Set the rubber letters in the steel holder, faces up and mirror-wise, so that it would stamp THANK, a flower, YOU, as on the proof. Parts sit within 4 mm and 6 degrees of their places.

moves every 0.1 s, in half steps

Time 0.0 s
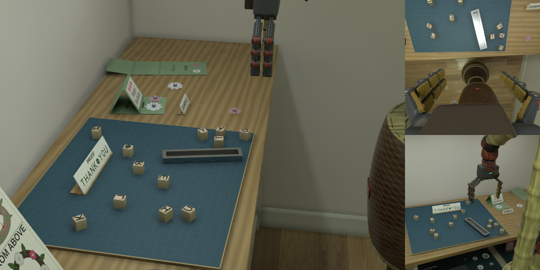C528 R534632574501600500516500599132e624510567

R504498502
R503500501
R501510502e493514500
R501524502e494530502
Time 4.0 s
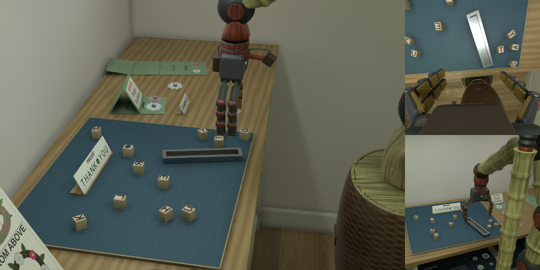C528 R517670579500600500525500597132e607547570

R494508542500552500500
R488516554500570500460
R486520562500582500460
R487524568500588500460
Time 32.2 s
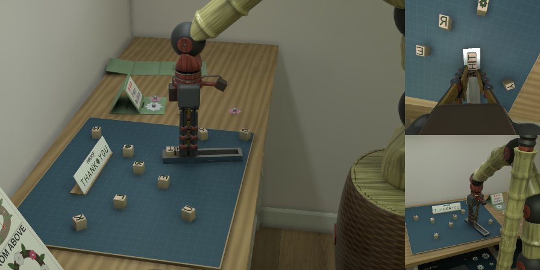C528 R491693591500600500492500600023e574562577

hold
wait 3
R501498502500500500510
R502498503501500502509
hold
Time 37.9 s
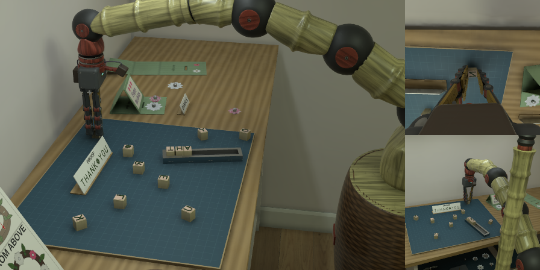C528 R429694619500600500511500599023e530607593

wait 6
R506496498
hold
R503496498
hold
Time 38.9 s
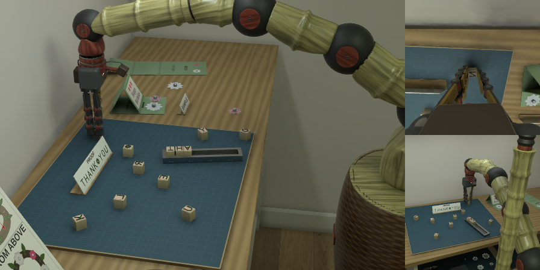C528 R429694619500600500511500599023e530607593

hold
R504486499
R509472499
R526452492
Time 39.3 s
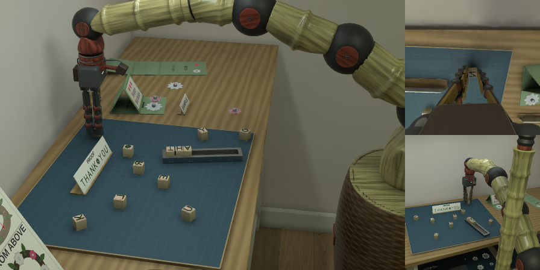C528 R429692619500600500511500599023e531606593

R548440483500498500500
R574436470500494500500
R593440460499492498500
R607450456499492498500
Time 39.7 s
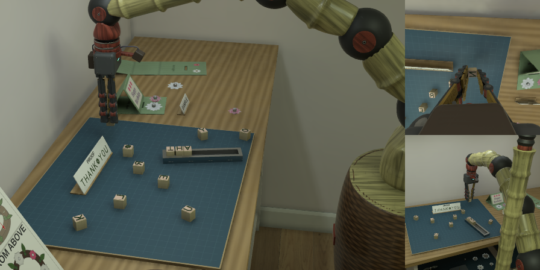C528 R442681613499600501507500600023e543586589

R612458455499492498500
R615470453499490498500
R617476452498490497500
R618486451498492497500
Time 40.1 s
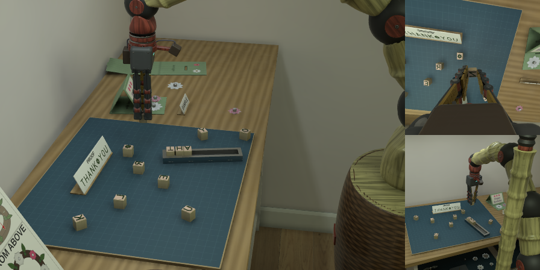C528 R465675604499600500501500600023e562568583

R618494451499492498500
R617510452501490497500
R612524455501490497500
R589544465
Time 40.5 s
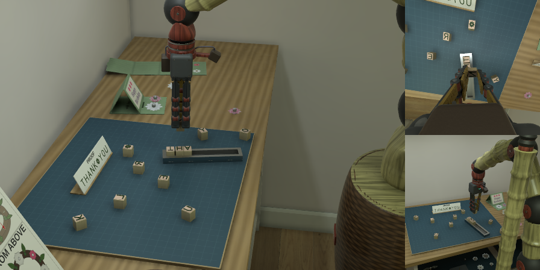C528 R489677594499600501494499600023e580558577

R563556475498496497500
R533552488
R514536496
R506514501
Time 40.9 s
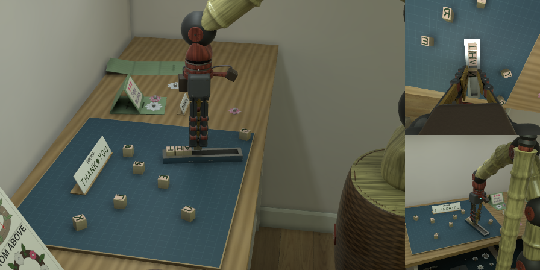C528 R497687590501600500493500600023e582558576

hold
hold
hold
R501498502
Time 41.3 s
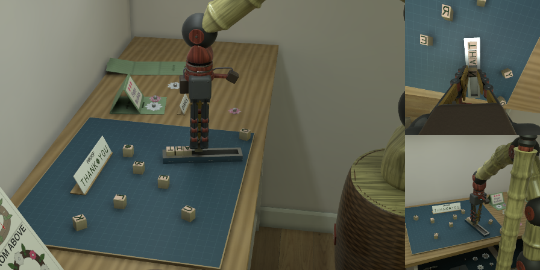C528 R498688591500600500493500600023e582558576

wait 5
R501496502
hold
hold
hold
R501500502
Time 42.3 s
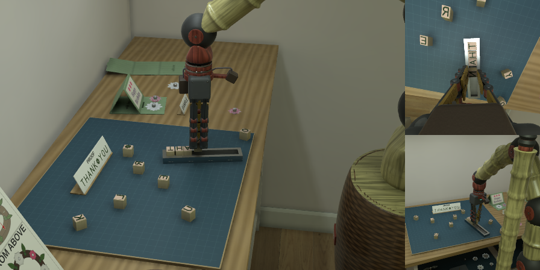C528 R497688591500600500493500600023e582558576

R498502501
R496506501
R496506501
R498508501
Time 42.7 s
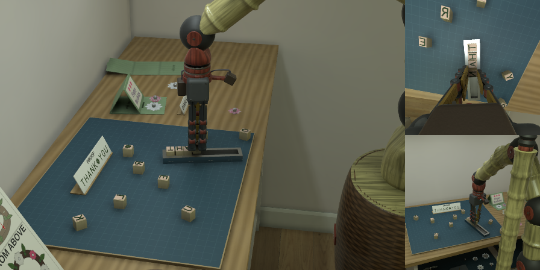C528 R496689591501600500493500600023e580559576

R499508503
R501508504
R501508504
R502508503
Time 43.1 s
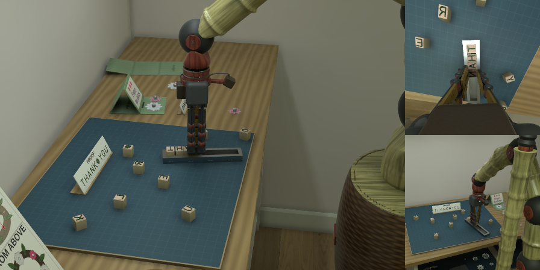C528 R496692591501600500493500600023e579560577

R503508501501500502500
R503508501
hold
hold
